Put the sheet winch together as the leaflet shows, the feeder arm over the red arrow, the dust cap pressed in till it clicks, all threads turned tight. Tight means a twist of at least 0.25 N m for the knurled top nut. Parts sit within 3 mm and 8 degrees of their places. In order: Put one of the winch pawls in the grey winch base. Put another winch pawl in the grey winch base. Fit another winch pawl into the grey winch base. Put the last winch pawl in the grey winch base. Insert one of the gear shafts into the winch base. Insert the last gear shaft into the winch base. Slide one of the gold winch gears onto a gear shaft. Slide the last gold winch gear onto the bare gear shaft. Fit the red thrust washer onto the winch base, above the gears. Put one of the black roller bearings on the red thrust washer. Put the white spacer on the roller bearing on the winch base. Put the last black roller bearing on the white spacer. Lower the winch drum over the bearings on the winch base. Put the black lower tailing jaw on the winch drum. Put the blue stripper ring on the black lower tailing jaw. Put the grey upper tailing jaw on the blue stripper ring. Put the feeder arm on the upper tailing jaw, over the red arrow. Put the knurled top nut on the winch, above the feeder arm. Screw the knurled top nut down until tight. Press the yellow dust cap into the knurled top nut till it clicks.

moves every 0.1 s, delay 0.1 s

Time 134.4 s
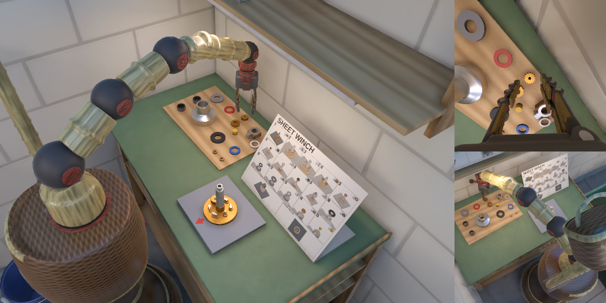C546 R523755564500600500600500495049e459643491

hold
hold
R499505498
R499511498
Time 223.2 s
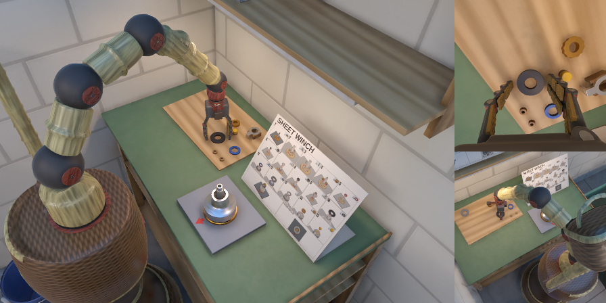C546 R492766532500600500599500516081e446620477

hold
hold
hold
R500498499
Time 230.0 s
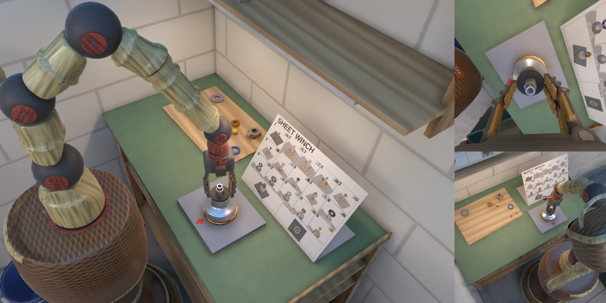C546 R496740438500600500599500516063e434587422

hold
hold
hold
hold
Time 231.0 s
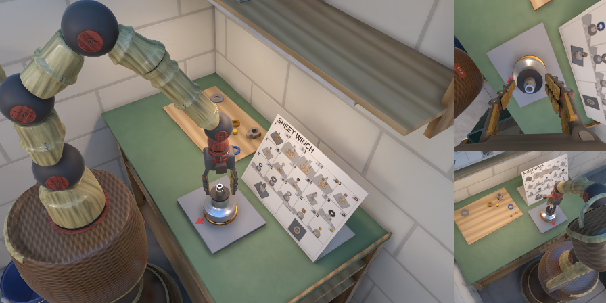C546 R496735439500600500599500516071e431585423

R509503550
R510509552
R509511552
R508510551
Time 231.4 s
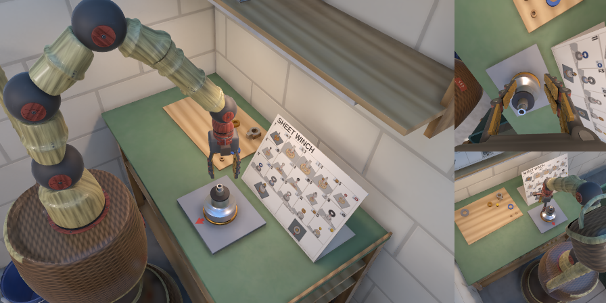C546 R500737460500600498599501516064e438590434

R508510551
R509510551
R509510551
R509510551
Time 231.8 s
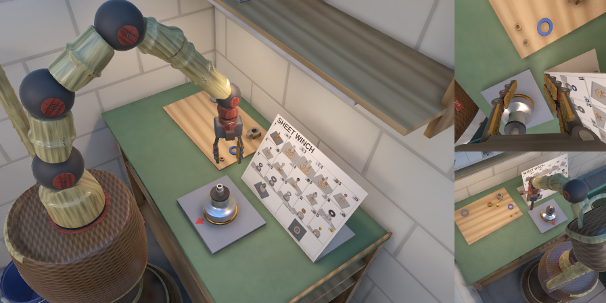C546 R504742482500600499599500516064e444597446

R510510551
R510511551
R509515547
R507520541
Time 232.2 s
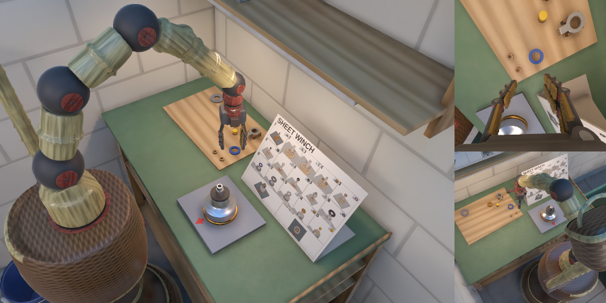C546 R508747501500600498599501516064e448604456

R504522525
R502521509
R501512499
hold
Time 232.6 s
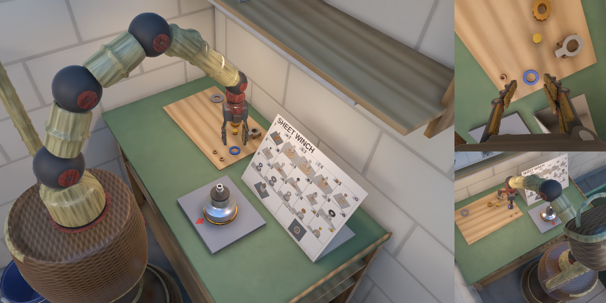C546 R510756514500600499599501516064e452613464

hold
hold
R499499500
hold
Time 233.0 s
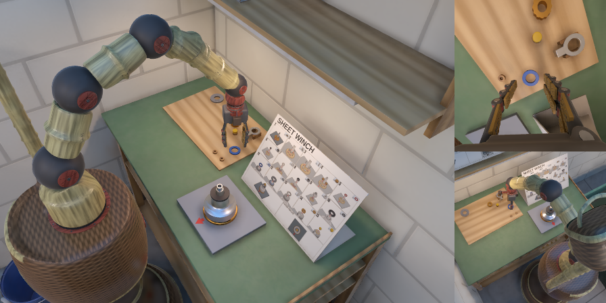C546 R510757513500600500599500516064e453614464

hold
hold
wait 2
R500498498
hold
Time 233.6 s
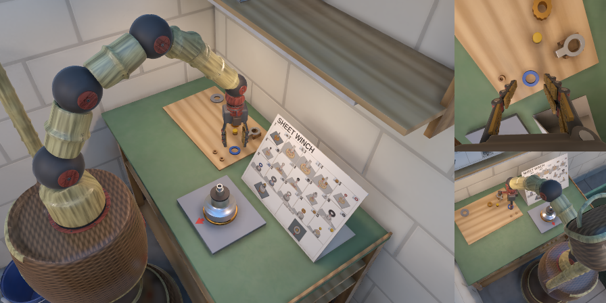C546 R510757513500600500599500516064e453614464

R500498498
hold
hold
R500509498
R500518498
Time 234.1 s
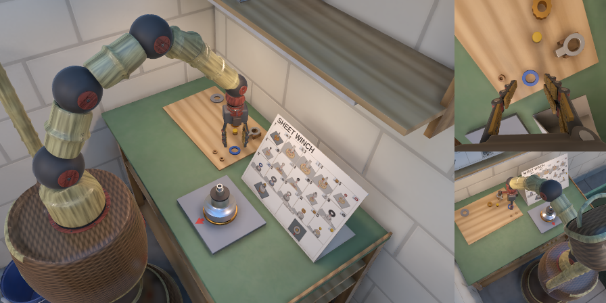C546 R510758513500600500599500516064e453615465

R500521498
R501515499
R499507499
R499501499
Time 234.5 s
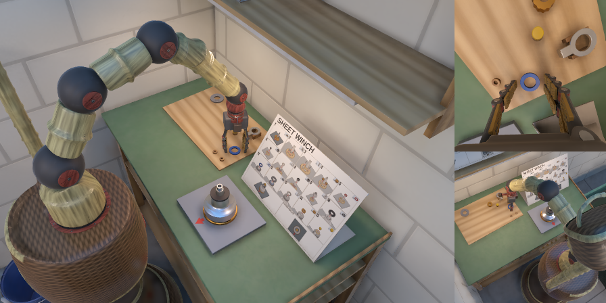C546 R510766513500600499599500516064e455619466

hold
R500498498501500500473
hold
R500498499500500500500
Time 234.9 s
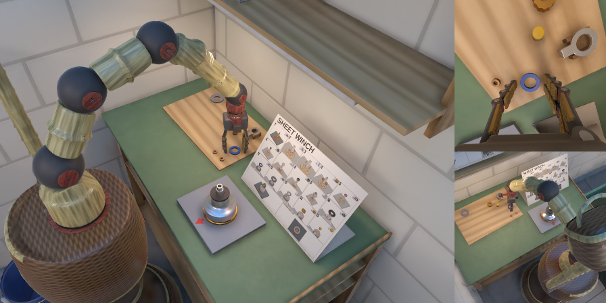C546 R510766513500600500599500516064e455619466

hold
hold
hold
hold
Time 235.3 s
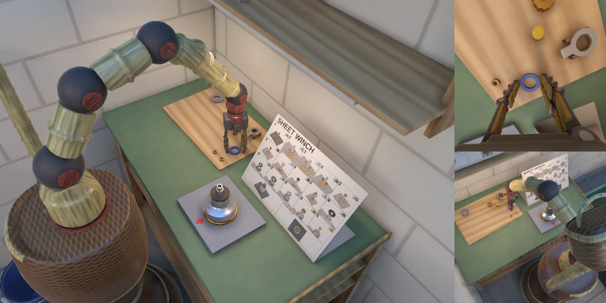C546 R511766513500600500599500516046e455619466

hold
hold
hold
hold
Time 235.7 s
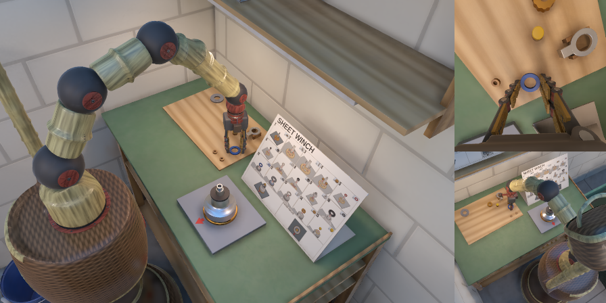C546 R511766513500600500599500516045e455619466

hold
R499486497
R498474493
R495465478
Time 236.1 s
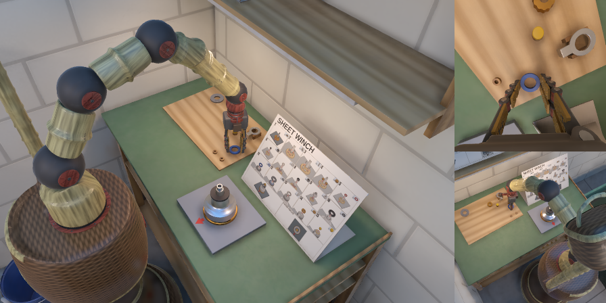C546 R511763513500600500599500516045e455618466

R492466461
R491467451
R490471448
R490473447
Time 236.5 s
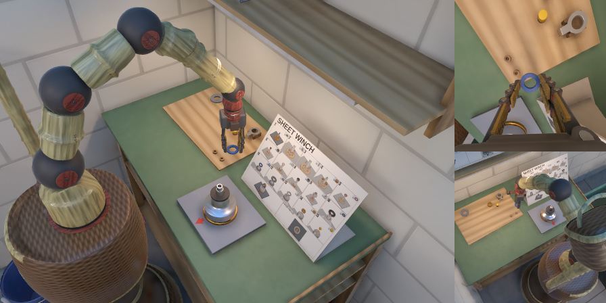C546 R507749497501600501599499516045e449605455

R491473447
R490472447
R490472447
R490472446
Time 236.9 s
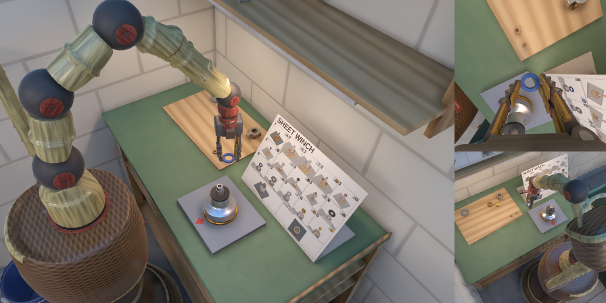C546 R503737473501600501599499516045e439591437

R490472446
R490472446
R490473447
R490478448
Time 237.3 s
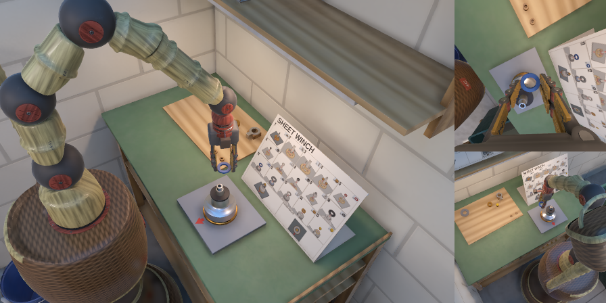C546 R499725451500600501599499516045e428583424

R491486452
R495501469
R498514487
R500514498
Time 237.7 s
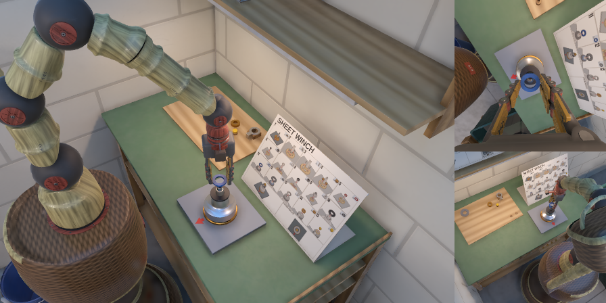C546 R496724437500600501599500516045e423580419

hold
hold
R498498498500500499500
hold
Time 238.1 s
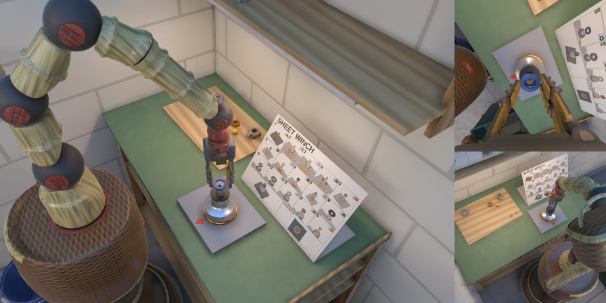C546 R496727437500600500599500516045e426582420

hold
hold
R499498500
hold
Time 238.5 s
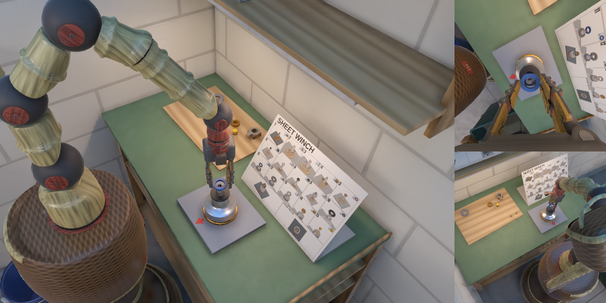C546 R496727437500600500599500516045e426582420

R498498501
hold
hold
hold
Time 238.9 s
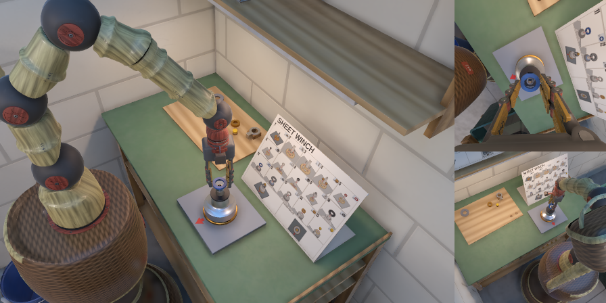C546 R496727438500600500599500516045e425582420

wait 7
R500499498
hold
R499499499
hold
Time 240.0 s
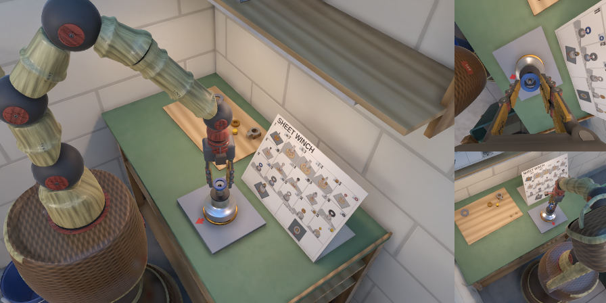C546 R496727438500600500599500516045e426582420

hold
R499507499
R499514499
R499515499
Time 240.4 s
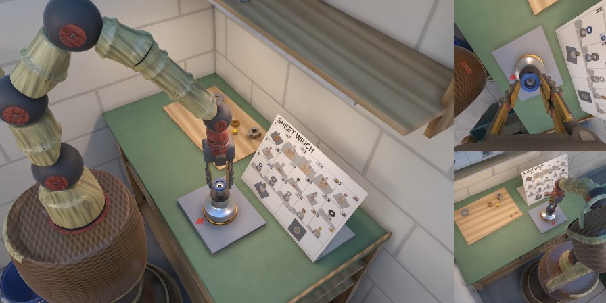C546 R496729438500600500599500516045e426582420

R500511499
R499510499
R499511499
R499510500
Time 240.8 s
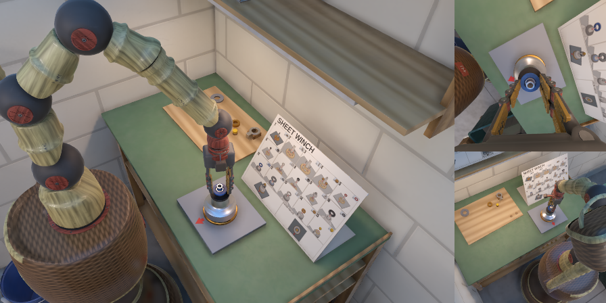C546 R496735437500600500599500516045e431585421

R499508500
R500504499
hold
R499500499
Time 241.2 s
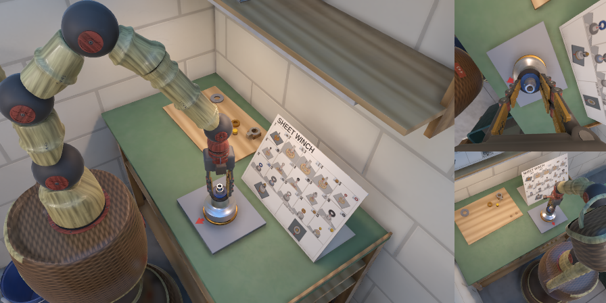C546 R496738438500600500599500516045e433586422

hold
R499500499500500500510
R499500499500500500508
hold
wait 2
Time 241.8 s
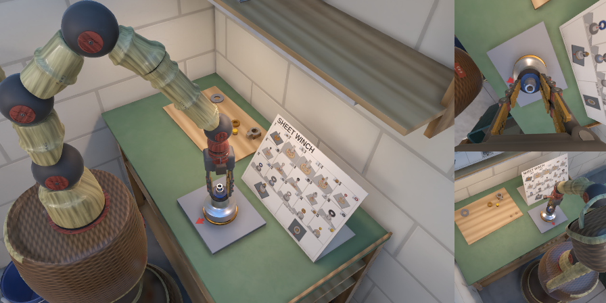C546 R496738438500600500599500516047e433586422

hold
hold
hold
R499488500
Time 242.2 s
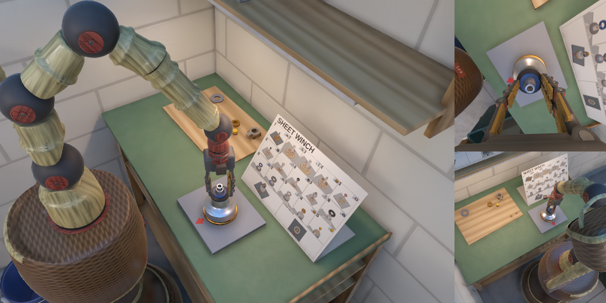C546 R496738438500600500599500516053e433586422

R499478505500500500528
R499479523
R497489541
R497499553
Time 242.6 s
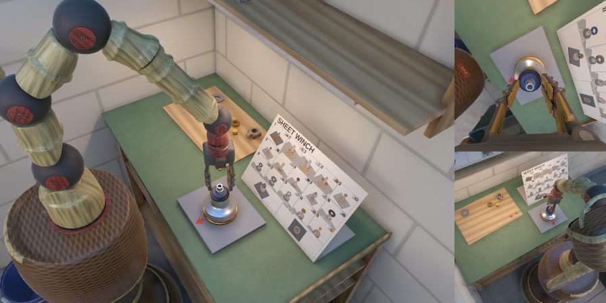C546 R496732444500600500599500516053e429584424

R498504556501500500500
R498505556
R497505555
R497505555
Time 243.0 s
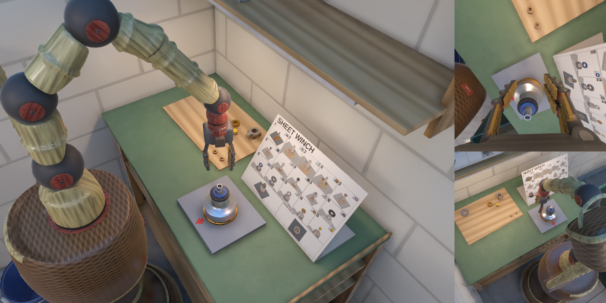C546 R495734467500600499599500516074e433587435

R498505555502500500500
R498505555
R497505554
R497505554
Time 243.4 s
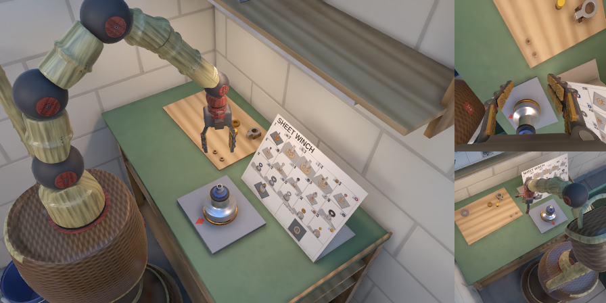C546 R494736491500600499599500516081e436593447

R498505555502500500500
R498505555
R498505555
R498505554502500500500
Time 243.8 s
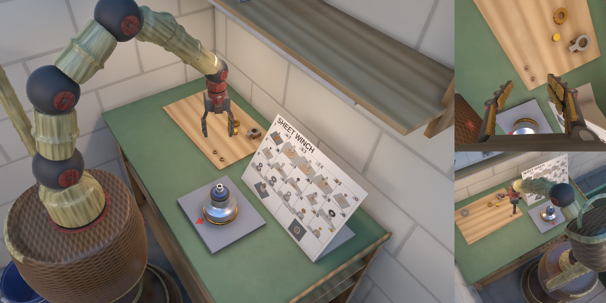C546 R493739514500600500599500516081e438600461

R498505554
R497505554
R498504555502500500500
R498505554
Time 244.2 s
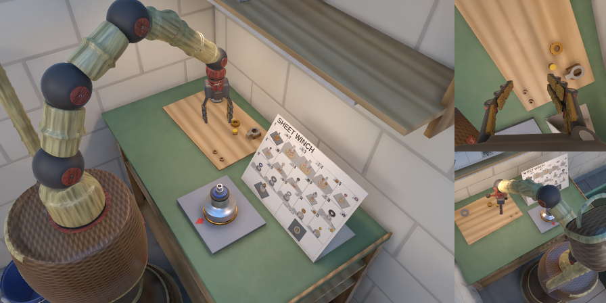C546 R492742537500600500599500516081e440609474

R498505554
R498505554
R497504554502500500500
R497504554
